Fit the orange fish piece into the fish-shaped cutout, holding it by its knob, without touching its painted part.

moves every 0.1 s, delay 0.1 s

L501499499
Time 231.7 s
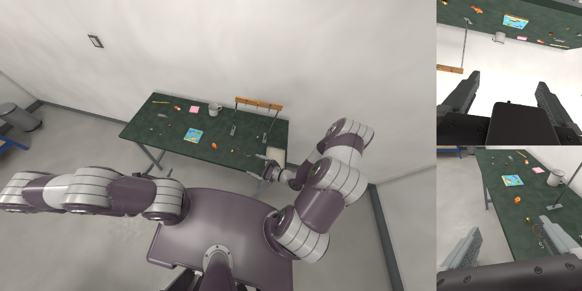C559 R549680331434547558552472581094e597586310 L430673325525535590404500526094e390589272

R501502499 L501502499
R501507499e501508499 L500508500e500508500
R501515499e500515500 L500515500e500516500
R500522500e500522501 L501521499e499522500
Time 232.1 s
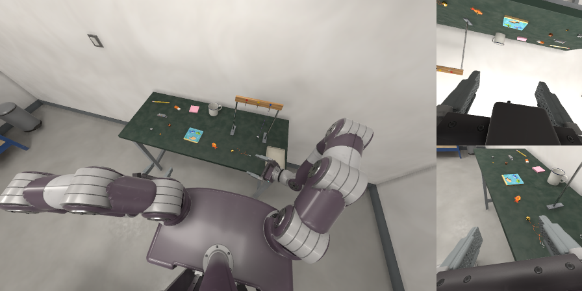C559 R549681331434547558552472581094e598587310 L430674325525535590404500526094e390590272

R500524500e500525501 L501524499e499525500
R501523500e500524500 L500523500e500524500
R501521500e500522500 L500521500e500521500
R501520499e500521500 L501519499e500520500
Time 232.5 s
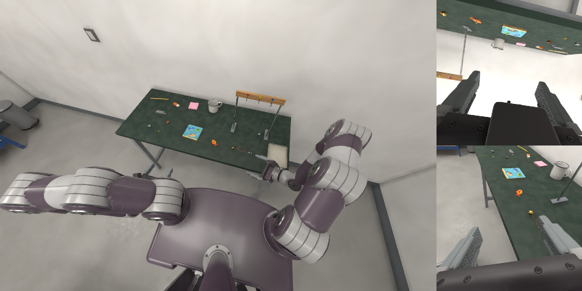C559 R549682332434547558552472581094e598588310 L430674325525535590404500526094e390591272

R500519499e500520500 L501519499e500519500
R500519499e500519500 L500519499e500519500
R501518499e500518500 L500517500e500518500
R501513500e500513499 L501513500e501513500
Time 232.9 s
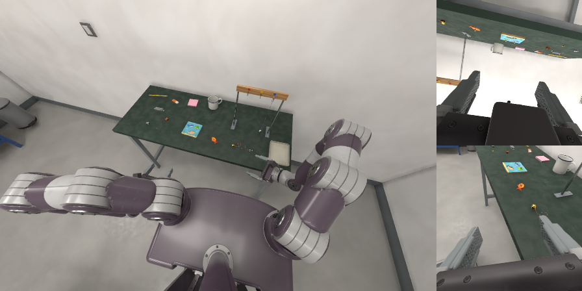C559 R549682331434547558552472581094e598588310 L430675325525535590404500526094e390591272

R500506500e498506498 L501507499e502506499
Re498502498 L500501499
hold
R501500499
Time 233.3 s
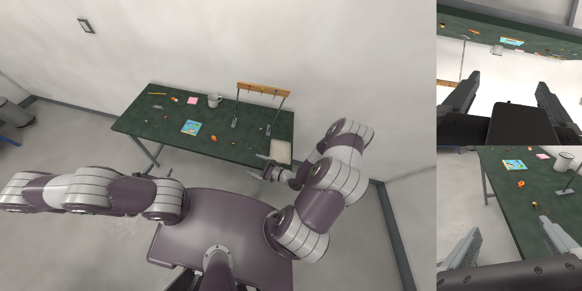C559 R549680331434547558552472581094e597586310 L430673325525535590404500526094e391589272

hold
L501500500
L503501504500500503500
L507502510500500508500
L513504522500501514500
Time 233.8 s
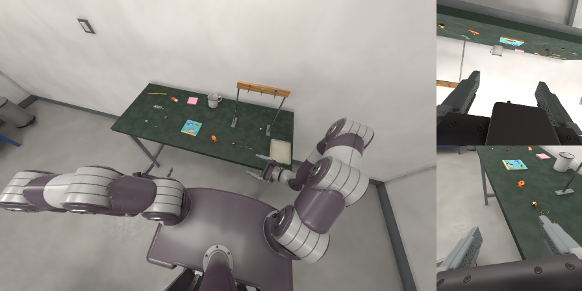C559 R549680332434547558552472581094e597586310 L430673327524535590404497526094e391590276

L519506533499501521500
L524507538498501526500
L527507538496502528500
L529507536495503528500
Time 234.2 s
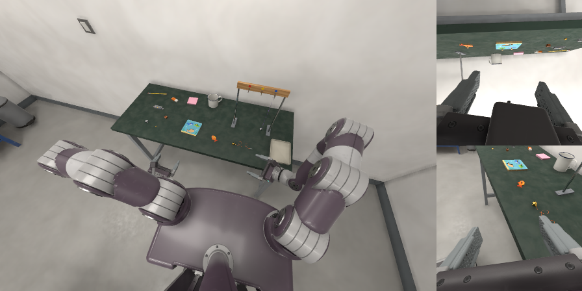C559 R549680331434547558552472581094e597586310 L439676341513543589410467529094e407591311

L530505534495504528460
L531504533495505528460
L532503534494505529460
L533502534493505529474
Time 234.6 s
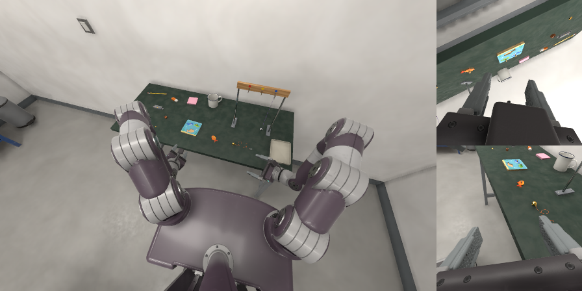C559 R549680331434547558552472581094e597586309 L452679357499553585434436539054e451586338

L534502532492505527500
L534502532490505527500
L534503530488506527500
L535504528487507527500
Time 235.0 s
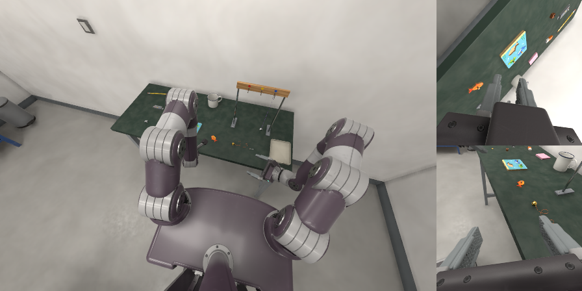C559 R549680331434547558552472581094e597586309 L467681372482559579469421553028e483578336

L534504527486508526500
L533505525484509525500
L532506522483509525500
L530508520482510524500
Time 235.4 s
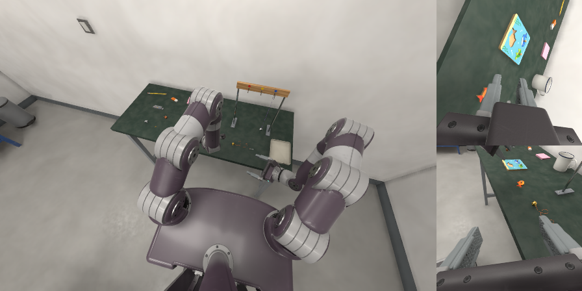C559 R549680331434547558552472581094e597586309 L482683384466565568508430571028e498578333

L526509517481511523500
L522512513479511523500
L519514510478511523500
L514514506478511520500
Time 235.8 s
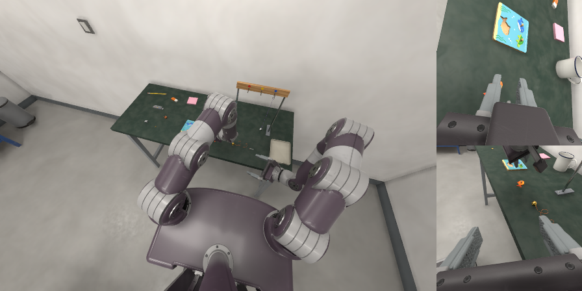C559 R549680331434547558552472581094e597586309 L494689391451568554540463584028e506589334

L508514502480510516500
L504511500485507512500
L501507499490505507500
L500504498494503503500
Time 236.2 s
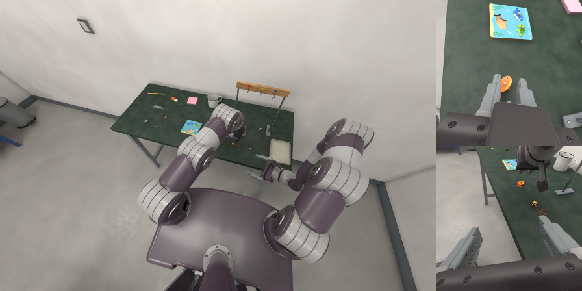C559 R549680331434547558552472581094e597586309 L498694392441569542555497583028e509598335

hold
hold
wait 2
L498499499
L497498499
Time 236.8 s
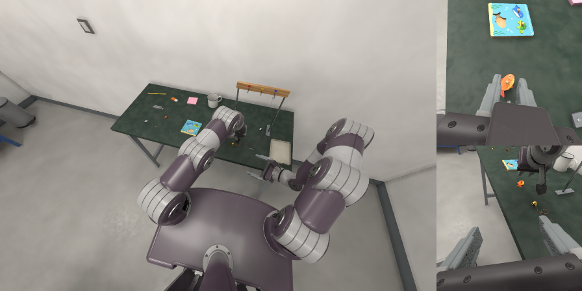C559 R549680331434547558552472581094e597586309 L498695392441570541557500582028e509598335

hold
hold
L496503502
L492508505
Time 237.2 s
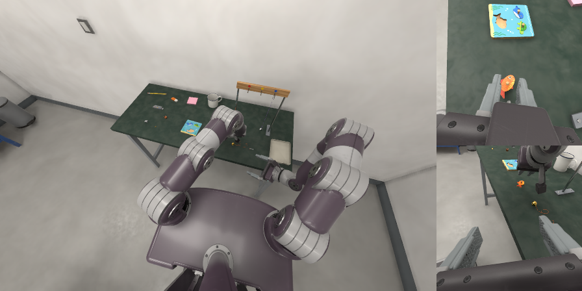C559 R549680331434547558552472581094e597586309 L497695392441570541557500582028e508599336

L491514506
L491518505
L493517504
L496514502
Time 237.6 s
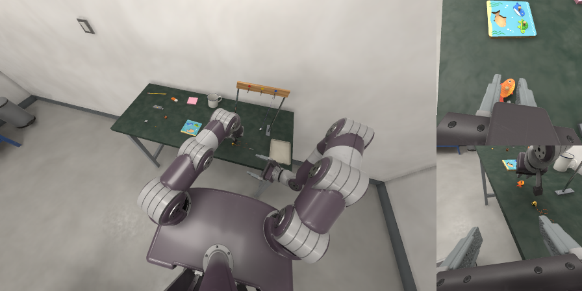C559 R549680331434547558552472581094e597586309 L494702394441570540557501582028e506606337

L498509500
L499504499
hold
hold
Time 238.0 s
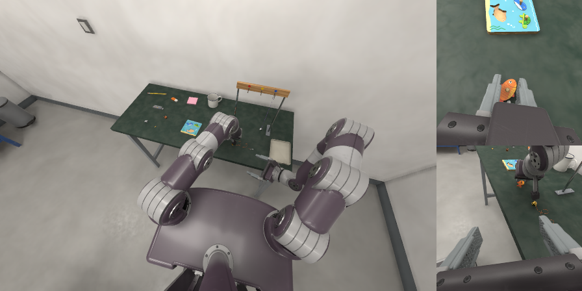C559 R549680331434547558552472581094e597586309 L493706395441570541557500582028e506609338

hold
L499499499501500500472
hold
L499499499500500500500
hold
